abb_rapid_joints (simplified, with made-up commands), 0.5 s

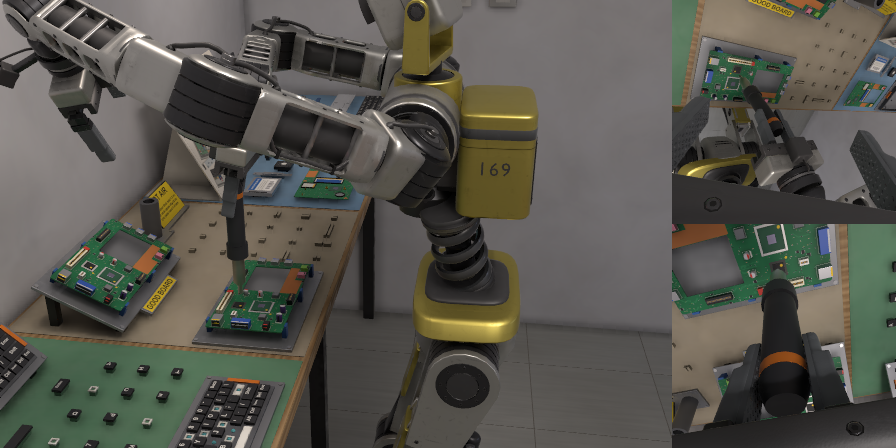R joints 100 6 -88 108 -91 92 101, 349 51 1066, 21 0 -98, 0 100 0, 29. L joints 126 43 -109 74 -36 91 -139, 475 180 1243, -9 -54 -83, 16 -83 53, 110. Torso joints 460. Base. Camera -37 1197 1569, 17 -90 -41, -98 -18 -2
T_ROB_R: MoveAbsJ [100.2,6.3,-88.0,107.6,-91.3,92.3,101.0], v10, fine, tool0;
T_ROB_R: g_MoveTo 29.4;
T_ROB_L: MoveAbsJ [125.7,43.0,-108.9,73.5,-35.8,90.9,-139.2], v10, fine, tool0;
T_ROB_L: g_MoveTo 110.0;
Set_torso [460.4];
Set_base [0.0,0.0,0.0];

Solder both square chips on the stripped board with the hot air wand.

T_ROB_R: MoveAbsJ [100.1,6.4,-88.1,106.6,-91.6,92.1,99.8], v20, fine, tool0;
T_ROB_R: g_MoveTo 0.0;
